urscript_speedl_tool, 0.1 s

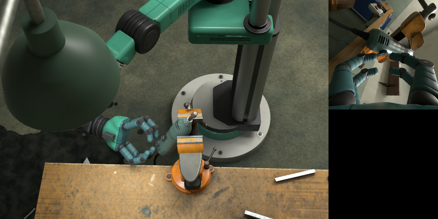R -64 1130 574, 91 -8 -41, 23 -73 65, 24, tips 19 -20 131, 18 20 131, -18 20 130, -18 -20 131. Camera 1180, -3 85 52, 100 3 0

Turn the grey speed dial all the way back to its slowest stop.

speedl(in_tool([0.006, 0.003, 0.013, -0.11, 0.00, -0.11]), a=5)
rq_move(224)
set_thumb([0.000, 0.025, 0.000])
set_index([0.000, -0.021, 0.000])
set_middle([0.000, -0.020, 0.000])
set_ring([0.000, 0.020, 0.000])
